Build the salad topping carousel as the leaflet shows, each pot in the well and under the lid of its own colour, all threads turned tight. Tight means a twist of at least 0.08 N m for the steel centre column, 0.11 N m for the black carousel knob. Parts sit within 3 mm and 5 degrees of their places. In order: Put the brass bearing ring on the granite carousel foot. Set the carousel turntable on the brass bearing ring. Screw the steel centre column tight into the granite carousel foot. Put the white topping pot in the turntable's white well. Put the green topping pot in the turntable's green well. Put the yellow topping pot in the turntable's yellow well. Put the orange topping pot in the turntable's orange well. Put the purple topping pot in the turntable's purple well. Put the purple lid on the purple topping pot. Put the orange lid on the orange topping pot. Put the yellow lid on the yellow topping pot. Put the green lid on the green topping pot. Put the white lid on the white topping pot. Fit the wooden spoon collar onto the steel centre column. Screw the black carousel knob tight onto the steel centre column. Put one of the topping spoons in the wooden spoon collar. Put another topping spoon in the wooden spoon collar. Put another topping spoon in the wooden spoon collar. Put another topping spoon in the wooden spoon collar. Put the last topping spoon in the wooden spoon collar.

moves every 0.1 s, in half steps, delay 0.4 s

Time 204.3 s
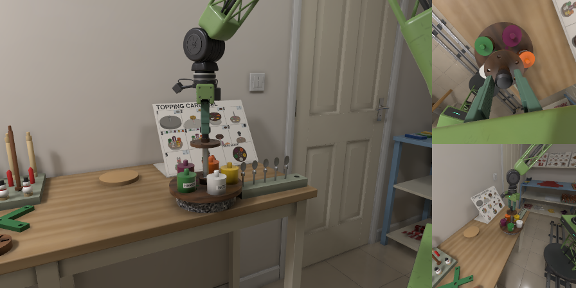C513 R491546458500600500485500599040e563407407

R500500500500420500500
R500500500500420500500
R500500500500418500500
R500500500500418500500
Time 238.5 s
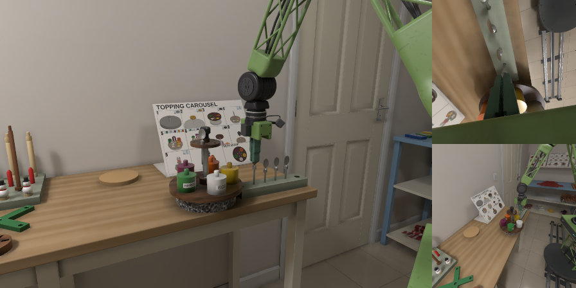C513 R530572471500600500541500409003e570411426

R473404485500484500500
R458408477500478500500
R450416472500472500500
R440432468500466500500
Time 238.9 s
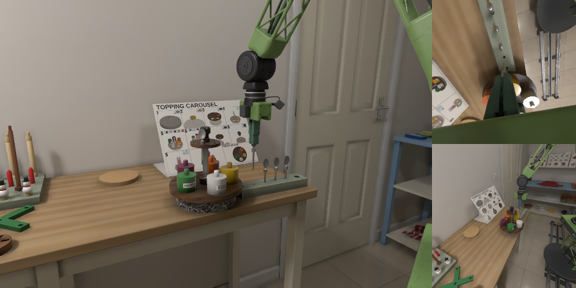C513 R529557470500600500543500410003e577405417

R437446468500464500500
R435462467499464499500
R437470465499466499500
R440478468499468501500
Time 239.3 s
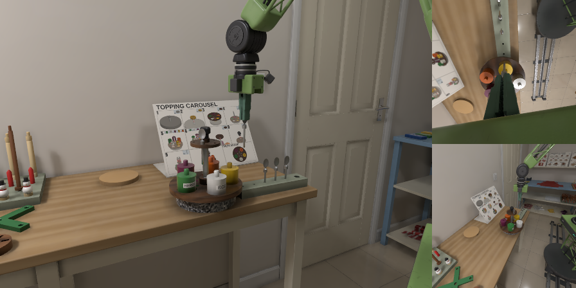C513 R519538465500600501559501419003e583400405

R447484472499470501500
R463500481499478501500
R478512488500488500500
R491512495501494501500
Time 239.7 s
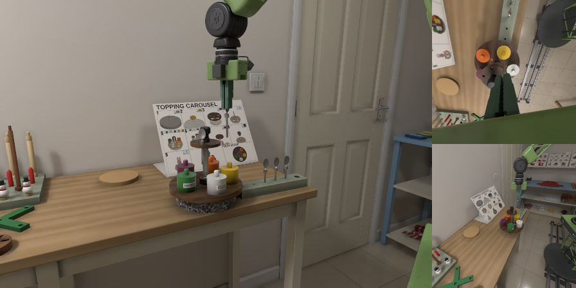C513 R506529458501600500578499437003e580399399

R494506497
hold
hold
hold
